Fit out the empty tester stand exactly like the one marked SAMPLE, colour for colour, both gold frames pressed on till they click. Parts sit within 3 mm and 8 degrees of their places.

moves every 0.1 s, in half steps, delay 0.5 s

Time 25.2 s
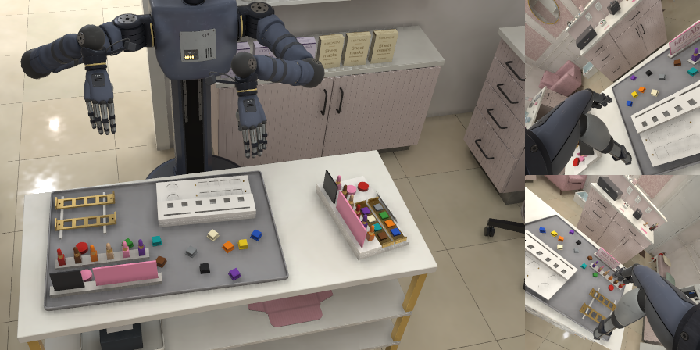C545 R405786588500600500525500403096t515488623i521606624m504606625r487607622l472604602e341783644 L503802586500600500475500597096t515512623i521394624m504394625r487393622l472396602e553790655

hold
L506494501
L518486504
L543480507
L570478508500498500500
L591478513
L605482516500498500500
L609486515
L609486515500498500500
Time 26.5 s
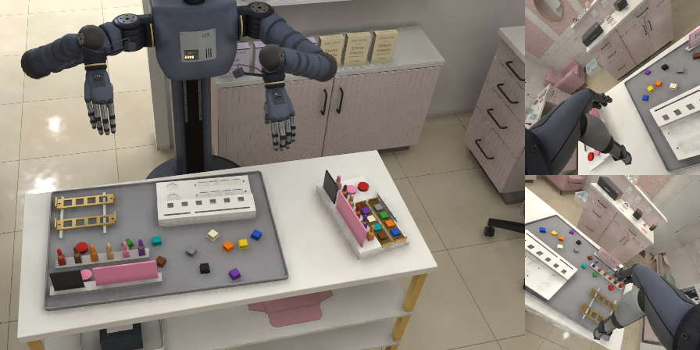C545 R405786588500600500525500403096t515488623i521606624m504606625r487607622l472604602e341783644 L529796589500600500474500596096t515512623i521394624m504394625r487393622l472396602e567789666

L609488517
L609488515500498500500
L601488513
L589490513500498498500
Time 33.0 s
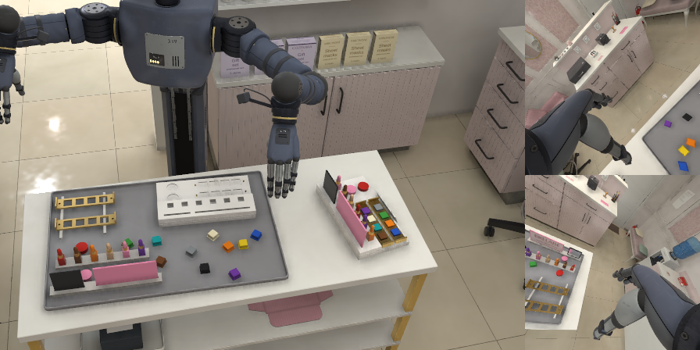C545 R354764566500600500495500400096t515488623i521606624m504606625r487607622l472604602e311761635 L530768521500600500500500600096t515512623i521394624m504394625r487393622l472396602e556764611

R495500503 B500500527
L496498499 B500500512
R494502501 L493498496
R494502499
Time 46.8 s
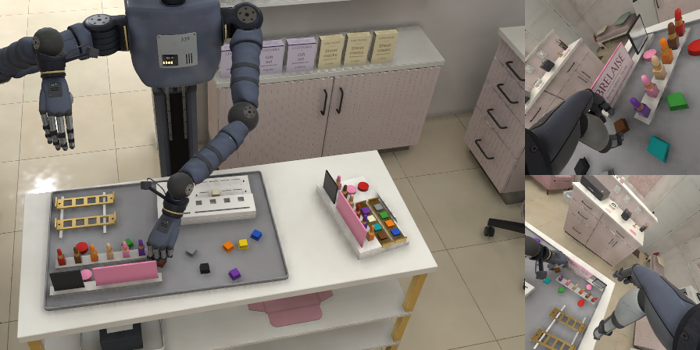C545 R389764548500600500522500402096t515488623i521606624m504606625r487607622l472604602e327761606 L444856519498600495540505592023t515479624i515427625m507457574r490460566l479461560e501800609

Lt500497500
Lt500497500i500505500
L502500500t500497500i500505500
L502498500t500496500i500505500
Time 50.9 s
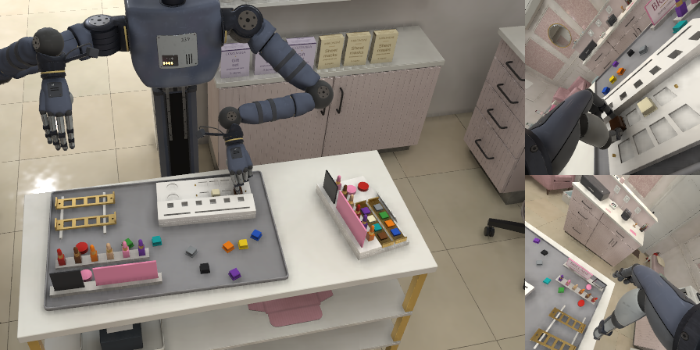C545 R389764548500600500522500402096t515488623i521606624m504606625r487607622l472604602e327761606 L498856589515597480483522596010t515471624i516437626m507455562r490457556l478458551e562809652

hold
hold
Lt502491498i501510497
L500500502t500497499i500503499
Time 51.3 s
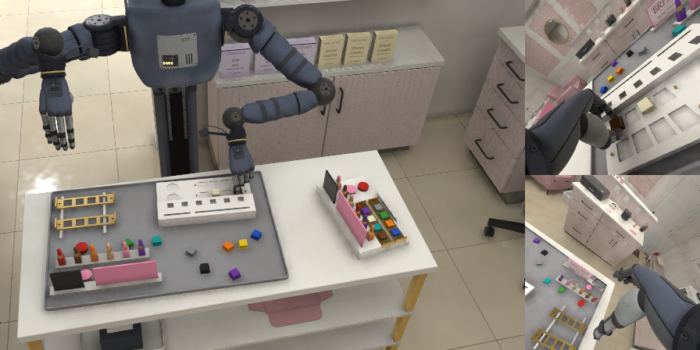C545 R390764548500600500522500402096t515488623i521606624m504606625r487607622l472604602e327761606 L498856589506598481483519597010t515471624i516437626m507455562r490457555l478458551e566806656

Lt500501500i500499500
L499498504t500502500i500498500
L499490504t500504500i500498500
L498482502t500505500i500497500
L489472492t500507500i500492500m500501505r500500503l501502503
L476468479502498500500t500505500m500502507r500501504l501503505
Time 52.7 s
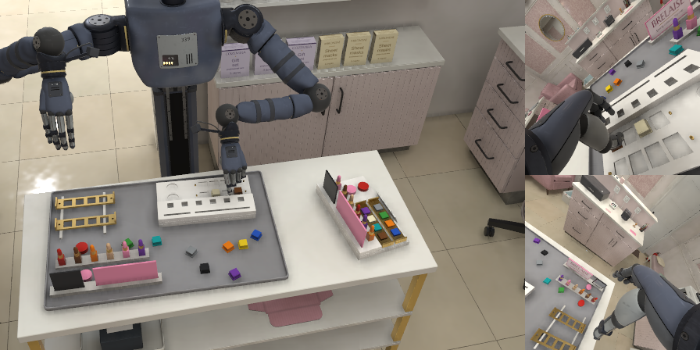C545 R390764548500600500522500402096t515488623i521606624m504606625r487607622l472604602e327761606 L487848580503599484481516597024t515480624i515426626m506456572r490459562l478461557e554809639

L419498430504496503500e408490450
L421500430504496501500
L423508431504496501500
L424516433504498503500e407474464
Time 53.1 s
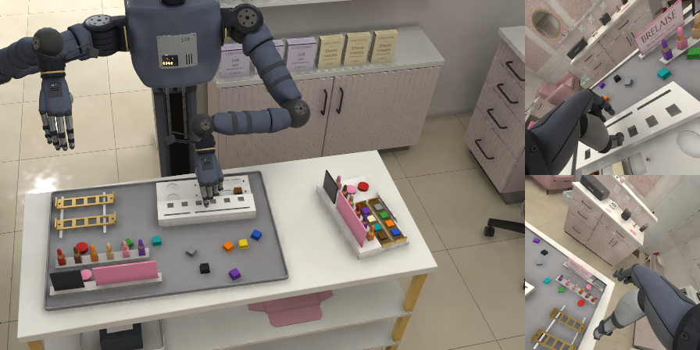C545 R390764548500600500522500402096t515488623i521606624m504606625r487607622l472604602e327761606 L470846565503599489478512597024t515480624i515427626m506457574r490459565l479461559e535810624

L436528444502498502500e423462468
L454536456502498502500e440462475
L477536475e462482488
L494530491
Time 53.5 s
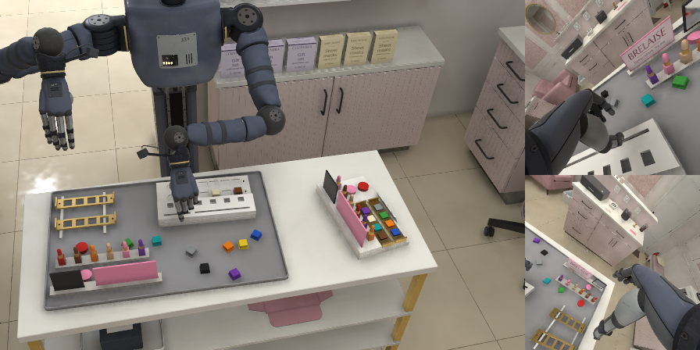C545 R389764548500600500522500402096t515488623i521606624m504606625r487607622l472604602e327761606 L452847549503600493475508597023t515480624i515427626m506457574r490460566l479461560e514807614

L502518500
L504506501498500500500
hold
hold
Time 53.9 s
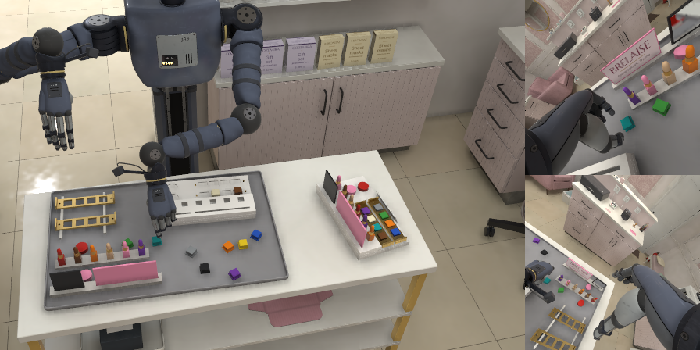C545 R389764548500600500522500402096t515488623i521606624m504606625r487607622l472604602e327761606 L439853538502600496474504596023t515480624i515427626m506457574r490460566l479461560e500800609

L500514500t500497501i500506500
L502524500500502500500t500496501
L502522500t500496500i500507499
L502512500t500494500i500507500
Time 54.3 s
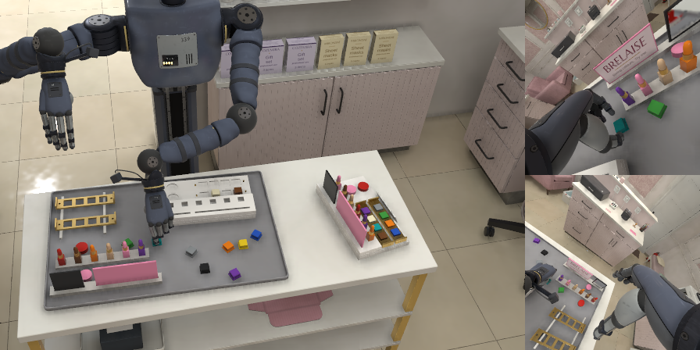C545 R390764548500600500522500402096t515488623i521606624m504606625r487607622l472604602e327761606 L439856538501600495474505596023t515480624i515427626m506457574r490460566l479461560e500801609

Lt500494500
Lt500495500i500505500
Lt500498499i500503499
Lt501494498i501508498m500500499r500500499l500500499
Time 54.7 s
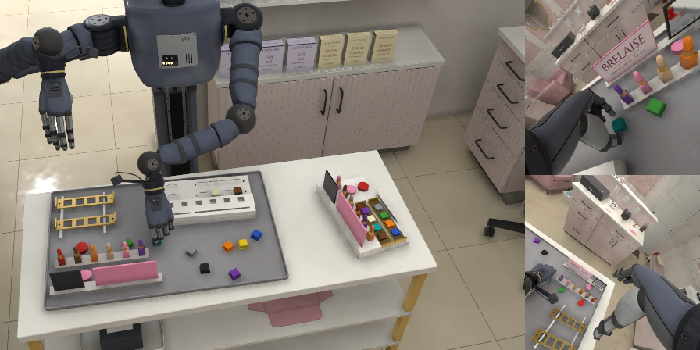C545 R389764548500600500522500402096t515488623i521606624m504606625r487607622l472604602e327761606 L439859538502600495474505597018t515477625i515432626m506457574r490460566l479461560e499803610

L500494500t501489497i502512496m500500497r500500497l501500497
L502484500t501486497i502514496
L505470505i502513496m500500497r500500497l501499497
L512458513t501486496m500500497r500500497l501500497
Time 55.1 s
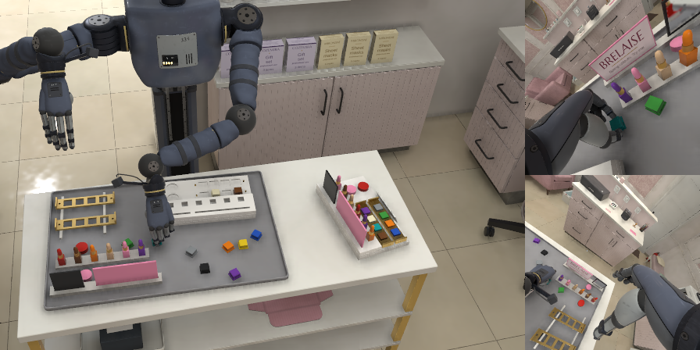C545 R389764548500600500522500402096t515488623i521606624m504606625r487607622l472604602e327761606 L439860538502600495474505597012t515473625i515437626m506457574r490460566l479461560e499803610

L530448531496502497500m500500497l500500498e555476491
L549444549495504495500m500500497r500500497l500500498e578474496
L564454564495504495500e589484506
L571464572495502495500m500500497r500499497l500499498
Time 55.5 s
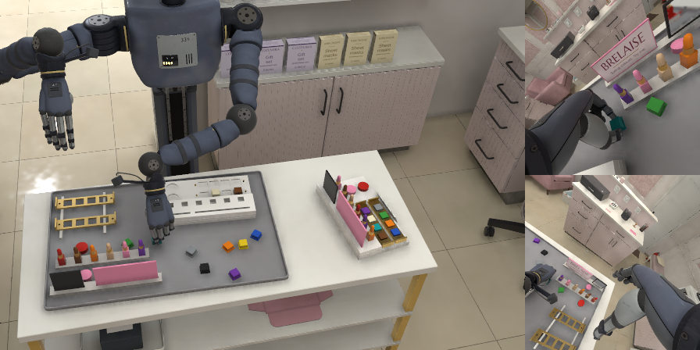C545 R389764548500600500522500402096t515488623i521606624m504606625r487607622l472604602e327761606 L440857538502600495474505597010t515472625i515438626m506456571r490460563l479461556e500802610

L576474577495502493500
L576482577495504493500m500500497l500499498
L576488577495504493500e586494536
L578490578495504493500m500499498r500499499l500499499e584490540
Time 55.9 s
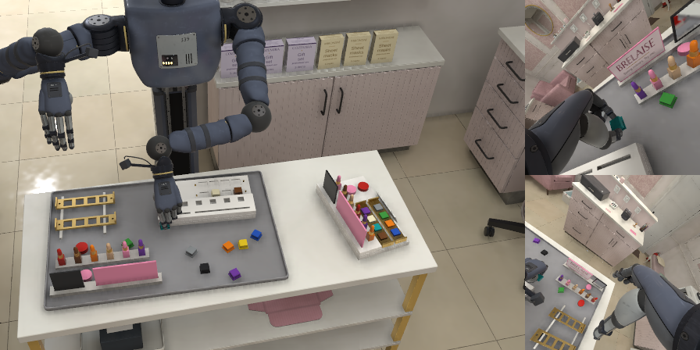C545 R389764548500600500522500402096t515488623i521606624m504606625r487607622l472604602e327761606 L449846547504600491477510597010t515472624i516438626m507456568r490460559l479461554e516798610

L577492579495504493500e582492548
L577498579495504495500e580496558
L576514577497502495500r499499499l500499500e575498563
L571528572497502493500e566502565
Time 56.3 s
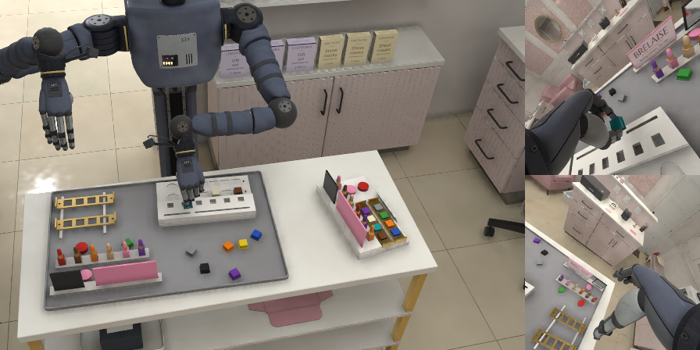C545 R389764548500600500522500402096t515488623i521606624m504606625r487607622l472604602e327761606 L465841563508599486479515597010t515472624i516438626m507456564r490459557l478459552e535798616

L551546551497502493500e544512554
L527560528e521520537
L510554510e506520520
L504536503e500514508
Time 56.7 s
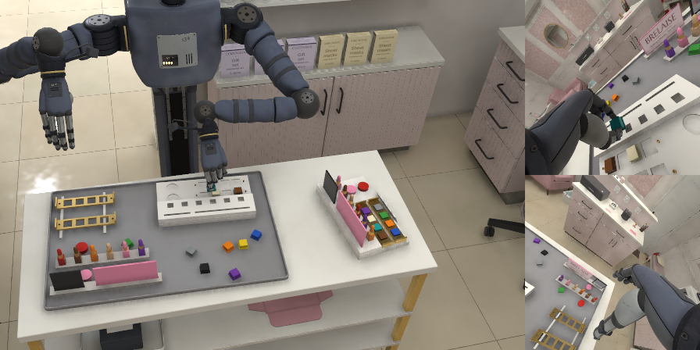C545 R389764548500600500522500402096t515488623i521606624m504606625r487607622l472604602e327761606 L482841580511598482483520596011t515472624i516438626m507455563r490458556l478459551e552797628

L500518502500500500500e499508504
Le500502502
L500500500
L500500500
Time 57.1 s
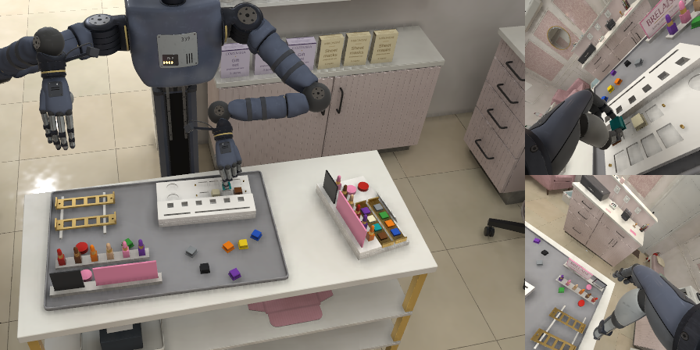C545 R390764548500600500522500402096t515488623i521606624m504606625r487607622l472604602e327761606 L490852587514597480484522596011t515472624i516438626m507455563r490458556l478458551e558800637

hold
L498506498498500498500
L498512498
L498510500
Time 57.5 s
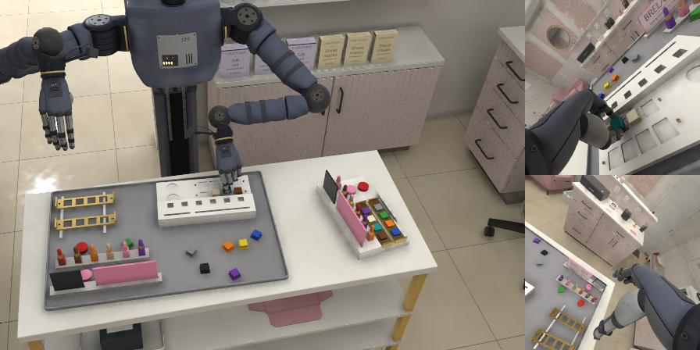C545 R389764548500600500522500402096t515488623i521606624m504606625r487607622l472604602e327761606 L490854587514597480484522596011t515472624i516438626m507455563r490458556l478458551e558801637

L498504502
L500504502499500506500
L504504501501502513500
L506504501503502515500
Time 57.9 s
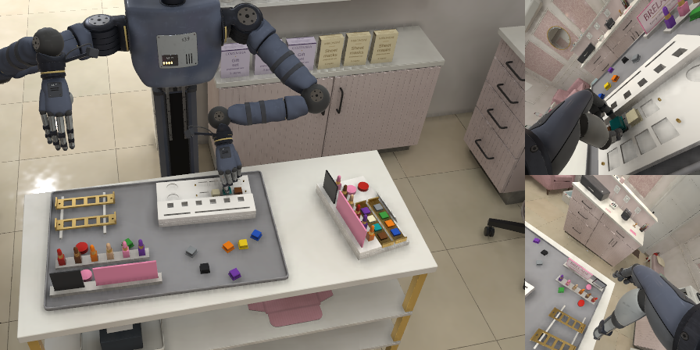C545 R389764548500600500522500402096t515488623i521606624m504606625r487607622l472604602e327761606 L489855587515597479484523596011t515472624i516438626m507455563r490458556l478458551e557802637

L506504499501502513500
L504502501500502508500
L502502500
hold
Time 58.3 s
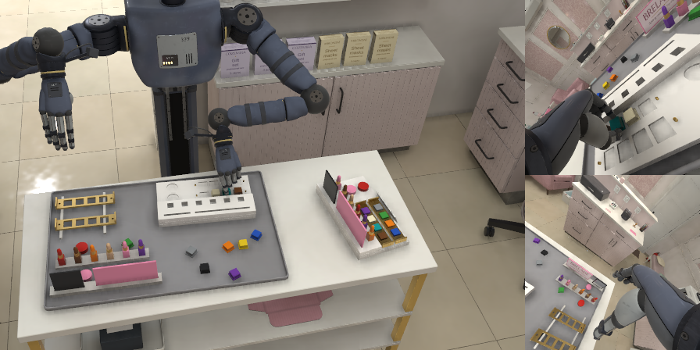C545 R389764548500600500522500402096t515488623i521606624m504606625r487607622l472604602e327761606 L489856587511597480484522596010t515472624i516438626m507455563r490458556l478458551e559802639

hold
Lt501494499i501507498
L500502502t501500500i500501500
Lt500502500i500499500
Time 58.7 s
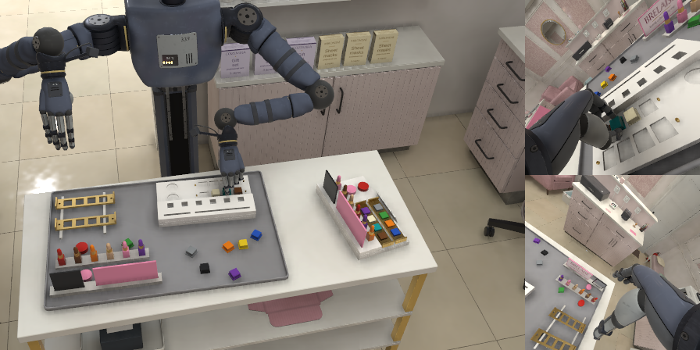C545 R389764548500600500522500402096t515488623i521606624m504606625r487607622l472604602e327761606 L490856587504598480484520597010t515472624i516438626m507455563r490458556l478458551e561801642

L499500504t500503500i500498500
L499492504t500505500i500497499
L500482502t500507500i500493499m500500502r500501502l500501501
L502470490500498502500t500504500m500501505r501503503l501502505e502482488
L503462474502496502500t500501500i500497500m500500506r500501506l500501503
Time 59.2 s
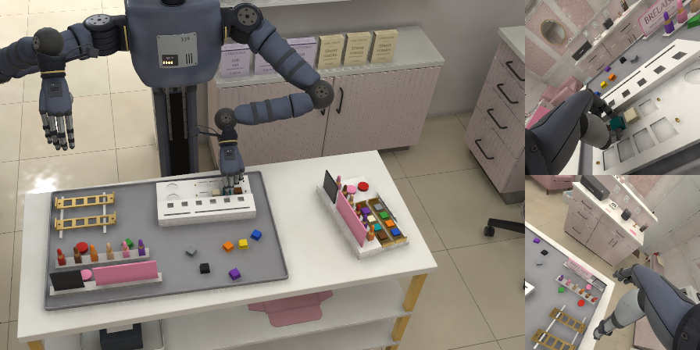C545 R389764548500600500522500402096t515488623i521606624m504606625r487607622l472604602e327761606 L490856587504598480484520597012t515472624i515436626m507455563r490458556l478458551e561801642

L508466444501492504500m500500506r500500504l501501505
L509474416502488509500m500500505r500500503l501501504
L513486400502486511500m500501504r500500502e482484468
L513494397502486509500m499500502r500500502l500500502e479486465
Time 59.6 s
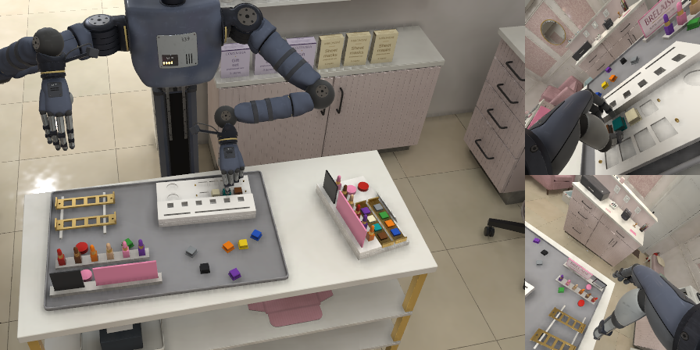C545 R389764548500600500522500402096t515488623i521606624m504606625r487607622l472604602e327761606 L490853587504598480483520597021t515478624i515430625m507456566r490459558l478459553e562799641

L514500395502486509500m499500502r500500502l500500501e473492464
L514504395500486510500m500500501r500500502l500500501e469498465
L513508397500486510500r500500502e465500464
L513510397500486510500e457502460
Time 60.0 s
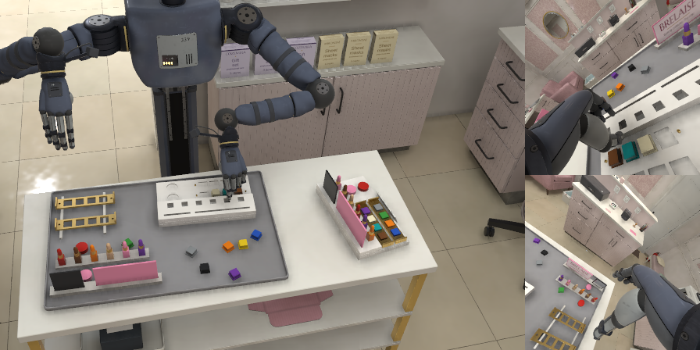C545 R389764548500600500522500402096t515488623i521606624m504606625r487607622l472604602e327761606 L491847571500598482475517595020t515478624i515429625m507456573r490460563l479461558e560795635

L514510395500486508500e451502459
L514510395500486508500e445500458
L513510397500486510500e440500457
L513512400500486510500e431500457
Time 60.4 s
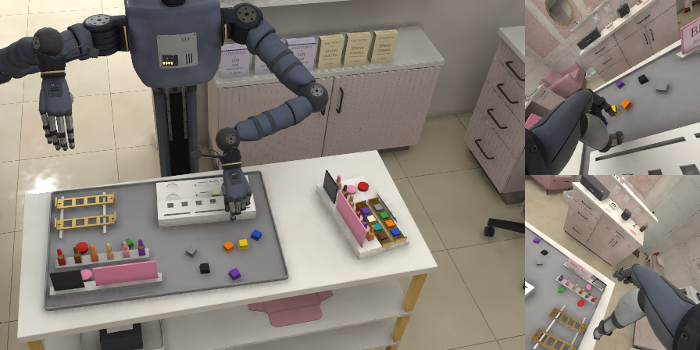C545 R389764548500600500522500402096t515488623i521606624m504606625r487607622l472604602e327761606 L494848549495599484464513592020t515478624i515429625m506456574r490460565l478461559e553794627

L512516413500486508500e429500461
L511518429501490506500e432498465
L507522455500494502500
L504520480498496500500
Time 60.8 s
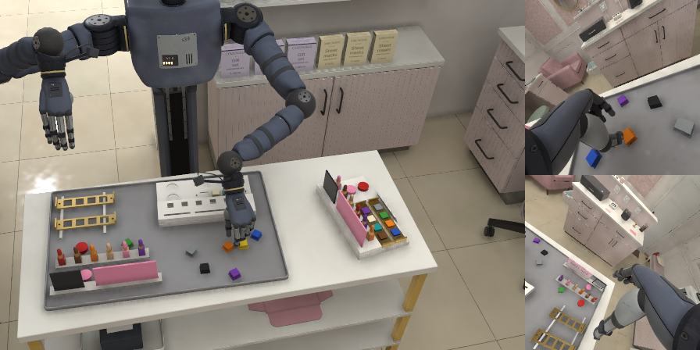C545 R389764548500600500522500402096t515488623i521606624m504606625r487607622l472604602e327761606 L497850526489598484454509588020t515478624i515429625m506456574r490460566l478461559e541794618

L501516496
hold
hold
hold
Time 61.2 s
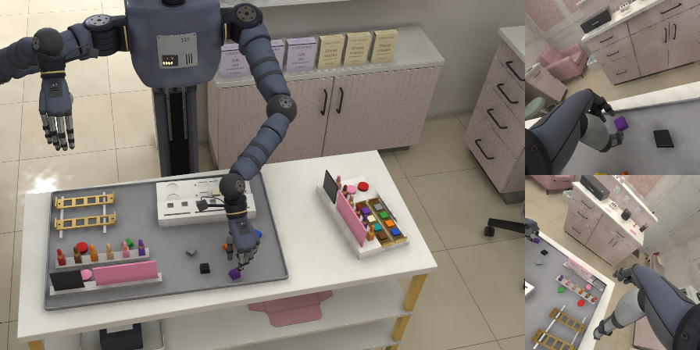C545 R389764547500600500522500402096t515488623i521606624m504606625r487607622l472604602e327761606 L498854510485598485447505585020t515478624i515429625m506456574r490460566l478461559e527794611

L502512500502500498500t500497500i499503500
L504522501503498496500t500496500i499504500
L502520502502498498500i500504500
L500512502t500497500i500505500
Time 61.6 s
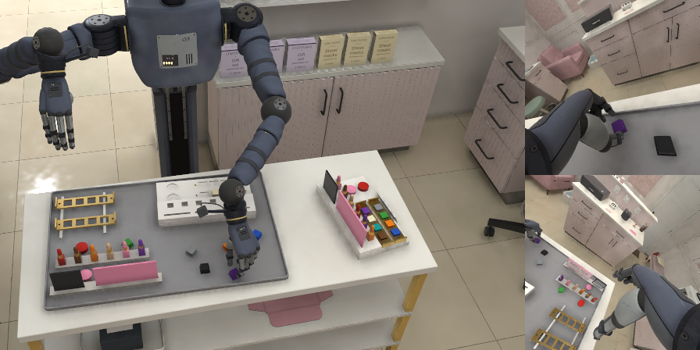C545 R389764548500600500522500402096t515488623i521606624m504606625r487607622l472604602e327761606 L499856510486598484446506584020t515478624i515429625m506456574r490460566l478461559e526795611

Lt500497500i500505500
L500500500t500497500i500505500
L500494500t500497500i500501500
L500484500i501504499
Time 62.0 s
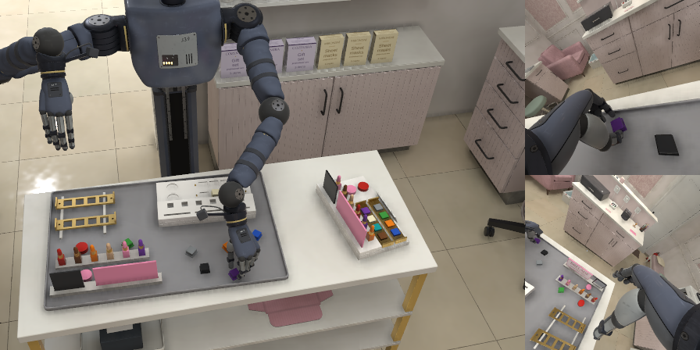C545 R389764548500600500522500402096t515488623i521606624m504606625r487607622l472604602e327761606 L499859510487598485445505584015t515474624i515432625m507456574r490460566l478461559e524796611

L499470506500502500500t501492498i502509497m500500497r500500498l501500498
L495458515498504498500t501488497i502513496r500500497
L486448538496506497500m500500497r500500497l501500497
L479444563496510497500t501487497i502512497m500500497r500500497e569482523
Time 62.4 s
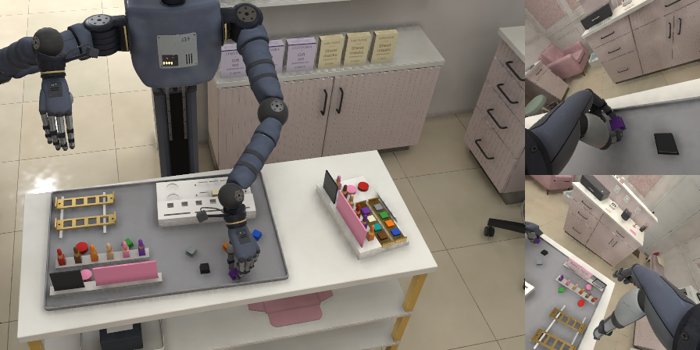C545 R389764548500600500522500402096t515488623i521606624m504606625r487607622l472604602e327761606 L499860510487598486445505584012t515473624i515436626m507456574r490460566l478461559e523796611

L471452582497514495500m500500497r500500497l501500498
L466464593497516495500m500500497r500500497l500500498
L463476599497516495500
L463482600497516495500i501513496m500500497r500499497l500500498e546500532
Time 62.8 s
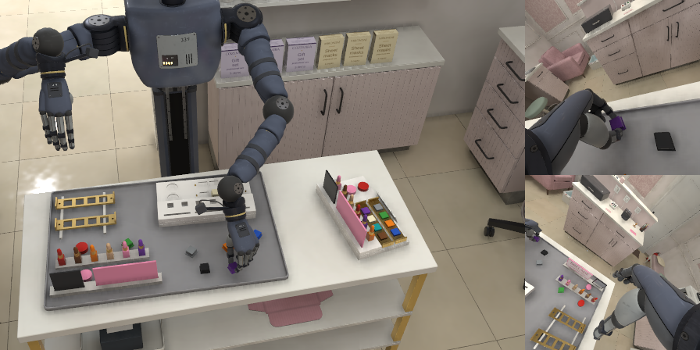C545 R389764547500600500522500402096t515488623i521606624m504606625r487607622l472604602e327761606 L497851514488598484448507585010t515472624i516438625m507456571r490460563l479461557e531794613

L462486602497516495500e539498529
L464486603497516495500m500500497r500499498l500499498e531502527
L462490602497516495500e524504523
L462492602497516495500m500499498r499499498l500499498e518508520
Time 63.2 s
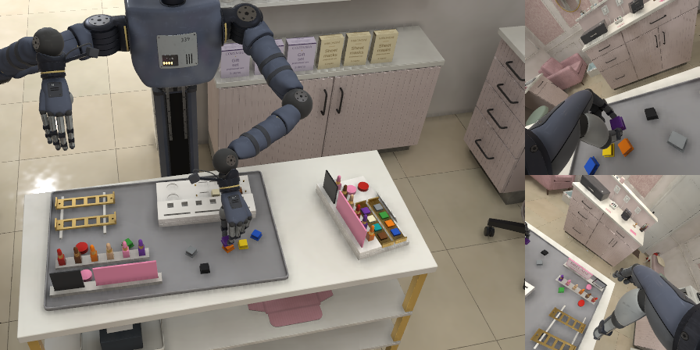C545 R389764548500600500522500402096t515488623i521606624m504606625r487607622l472604602e327761606 L491843533490598482457512590010t515471624i516437626m507456568r490460560l479460555e544792620

L462496602497514495500e511512517
L462504602497514493500e505516513
L463518599497516495500t502488496r500498499l500499499e497524514
L467534589497516495500e495532515
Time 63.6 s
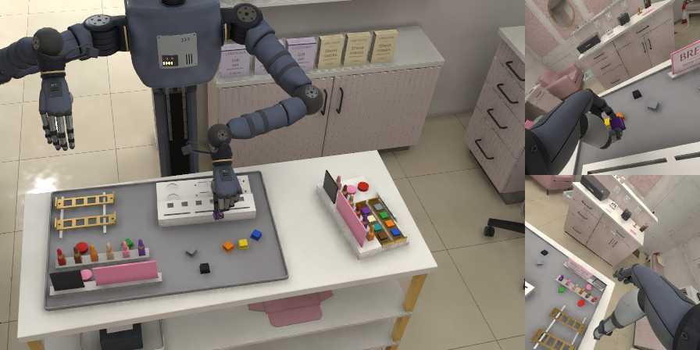C545 R389764548500600500522500402096t515488623i521606624m504606625r487607622l472604602e327761606 L483840554491597479468517593010t515471624i516437625m507456564r490459558l478460552e552793625

L477552561497510495500e493534513
L488562530498506498500
L496554509
L500536502
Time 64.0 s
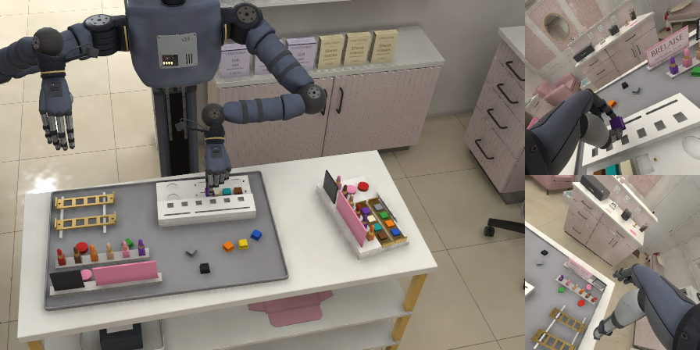C545 R389764548500600500522500402096t515488623i521606624m504606625r487607622l472604602e327761606 L475840576493597477479521596010t515471624i516437625m507455563r490458556l478459551e553796629

L500518500
hold
hold
hold
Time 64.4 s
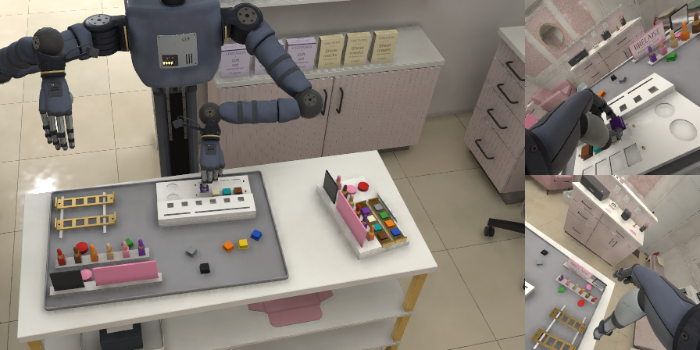C545 R389764548500600500522500402096t515488623i521606624m504606625r487607622l472604602e327761606 L472851584493597476485523596010t516471624i516437625m507455563r490457555l478458550e552803632

L502506498500500498500
L502512498501500496500
L500510502
L495504503
L498502502501500506500
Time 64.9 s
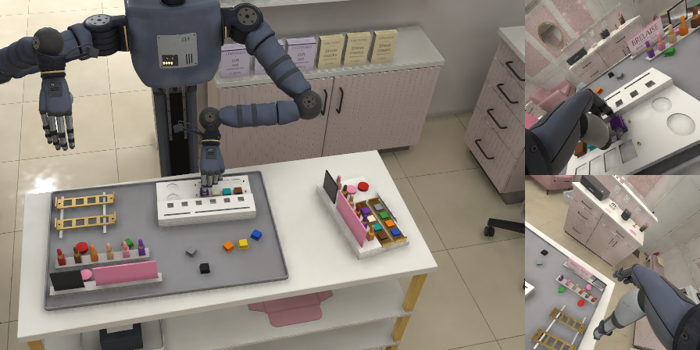C545 R389764548500600500522500402096t515488623i521606624m504606625r487607622l472604602e327761606 L472854584493597476485523596010t516471624i516437625m507455563r490457555l478458550e552804633

L504504501503502513500
L506504501503502515500
L506504501501502513500e519490514
L504502501500502508500
